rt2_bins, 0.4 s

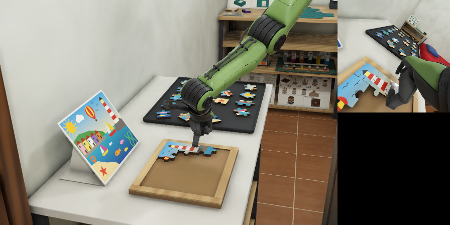R 390 -444 42, 1 0 -100, -95 -32 -1, 30, tips 16 15 107, 16 78 108, 6 43 74, -10 40 66. Base. Camera 1345 87 623, -76 -51 -40, -54 84 -3

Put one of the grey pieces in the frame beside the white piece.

0 128 128 127 128 128 128 174 128 128 128 128 128 128 128 128 128 128 128 128 128 128 106
